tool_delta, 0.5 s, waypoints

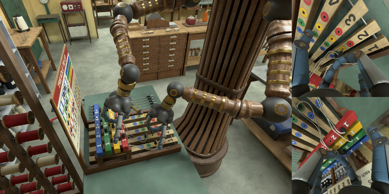R -168 629 575, -36 93 -10, -89 -37 -25, 0, tips 0 -6 165, 116 0 177, 0 8 166, -115 0 177. L 37 746 619, -36 93 -10, 90 37 24, 0, tips 0 7 165, 116 0 177, 1 -8 165, -115 0 177. Base. Camera 853, 0 63 77, 100 1 0

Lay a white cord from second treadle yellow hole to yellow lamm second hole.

R500500500500500501500t500515487i500500500m501477481r500500499 L502500500500500500500t500484486i500500500m499523480r499500500 B500500500
